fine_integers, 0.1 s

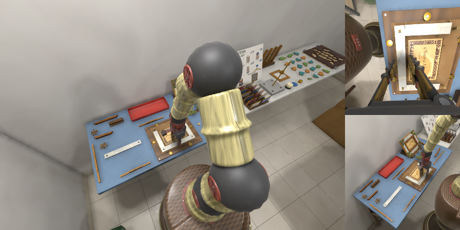R 368 -80 53, 0 0 -100, 100 -9 0, 37. Base. Camera 38 152 899, 50 -30 -81, -52 -86 0
36842,-8017,5341,23199,21165,23,3695,0,0,0

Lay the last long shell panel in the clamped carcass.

38619,-4199,7008,23158,21136,42,4395,3,6,-2
